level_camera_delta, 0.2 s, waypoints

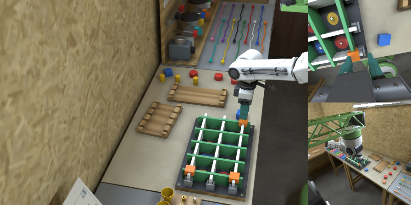R 303 986 1279, 0 100 0, 30 0 95, 42. Base. Camera 1081, -3 59 81, 100 4 0

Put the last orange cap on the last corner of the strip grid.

R513497544500510500508 B500500500
